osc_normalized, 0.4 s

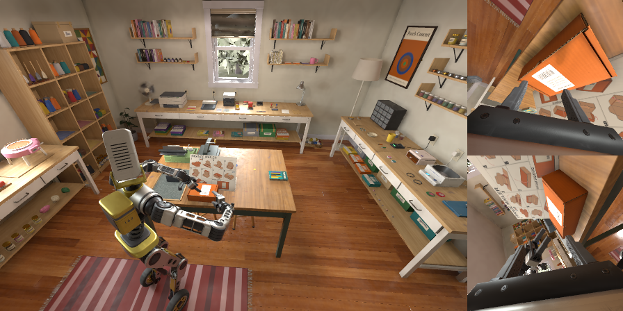R 467 -190 158, 29 94 -19, -23 -13 -97, 79. L 480 -14 143, 49 -25 -84, 46 89 0, 68. Base. Camera -264 -918 1234, 66 49 -56, 60 -80 0

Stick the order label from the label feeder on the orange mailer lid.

[0.000, 0.000, 0.000, 0.000, 0.000, 0.000, -0.44, -0.164, 0.092, 0.096, 0.000, 0.000, 0.000, -0.45, 0.000, 0.000, 0.000]
